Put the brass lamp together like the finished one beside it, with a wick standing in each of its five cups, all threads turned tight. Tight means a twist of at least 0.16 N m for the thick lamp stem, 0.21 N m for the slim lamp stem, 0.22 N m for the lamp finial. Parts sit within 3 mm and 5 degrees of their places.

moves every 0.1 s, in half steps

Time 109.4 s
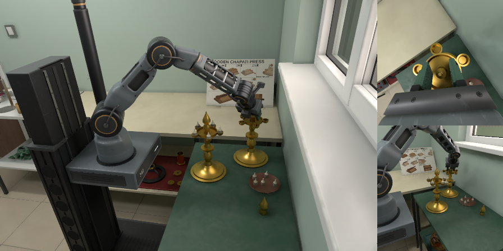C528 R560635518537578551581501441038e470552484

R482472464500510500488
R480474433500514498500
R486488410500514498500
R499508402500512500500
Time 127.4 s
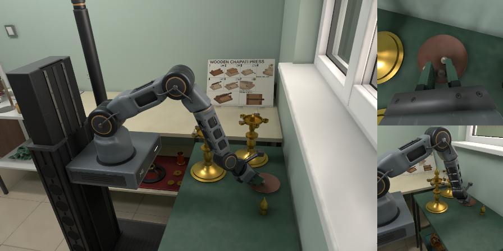C528 R556683469570568521528500404026e484572465

hold
hold
hold
R500496500
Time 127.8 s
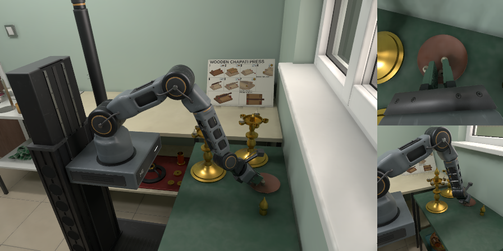C528 R556683469570568521528500404014e484572465

R501478504500500500496
R504458509500498500500
R510436522500494500500
R516418533500490500500
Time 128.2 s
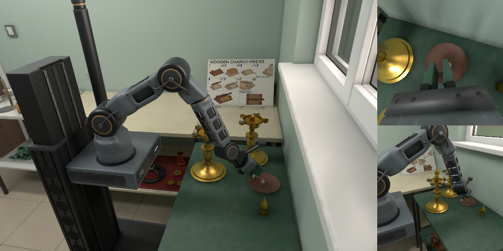C528 R557672472570568523531500405014e481566467

R520410538500490500500
R520410538500490500500
R519412540500490500500
R519410542500490500500
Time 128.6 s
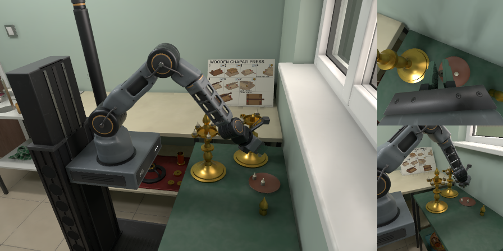C528 R562652481568568528538500408014e473555471

R516410544500488500500
R516414546500488500500
R517420552500490500500
R521428563500490500500
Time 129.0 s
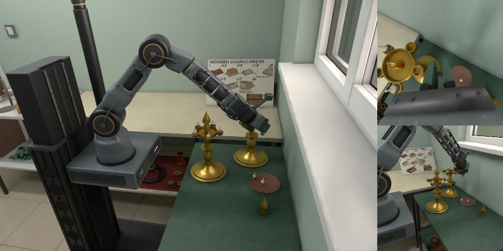C528 R566633492565568533546499411014e466548476

R525446576502490502500
R528466582502490502500
R528486578500490500500
R525498565500492500500
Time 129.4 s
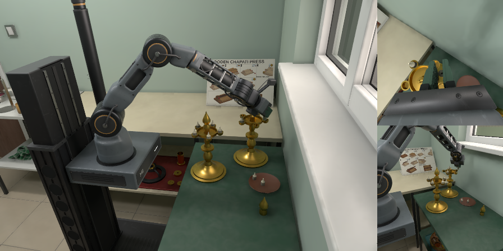C528 R572627509562569538552500415014e467549482

R518506546502492500500
R511508528
R504506513502496498500
R499506504
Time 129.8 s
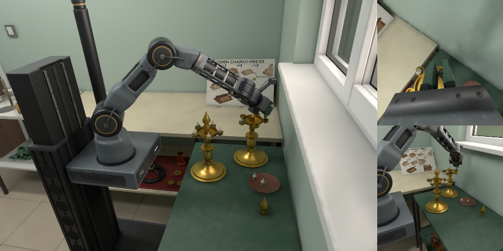C528 R574629514561568541555501417014e470552484

R500504500
hold
hold
hold
R500514498
